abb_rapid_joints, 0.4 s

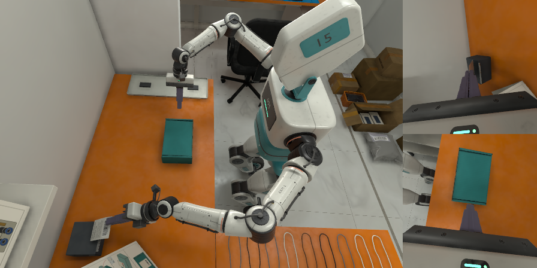R joints 115 34 -117 84 -55 68 -50, 531 -132 911, 3 31 -95, 100 0 3, 0. L joints 100 52 -118 73 -133 25 -27, 755 435 901, 86 10 -50, -50 -2 -87, 0. Torso joints 268. Base. Camera 461 603 1793, -4 -54 -84, -100 -1 5
T_ROB_R: MoveAbsJ [115.3,34.4,-117.0,84.4,-55.2,67.5,-50.4], vmax, fine, tool0;
T_ROB_R: g_MoveTo 0.0;
T_ROB_L: MoveAbsJ [99.6,52.2,-118.1,72.6,-133.5,24.9,-27.0], vmax, fine, tool0;
T_ROB_L: g_MoveTo 0.2;
Set_torso [267.9];
Set_base [0.0,0.0,0.0];

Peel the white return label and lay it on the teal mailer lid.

T_ROB_R: MoveAbsJ [115.4,34.4,-117.0,84.4,-55.2,67.6,-50.3], vmax, fine, tool0;
T_ROB_R: g_MoveTo 0.4;
T_ROB_L: MoveAbsJ [100.5,53.9,-114.5,93.2,-146.6,42.0,-12.3], vmax, fine, tool0;
Set_base [0.0,-0.1,0.0];
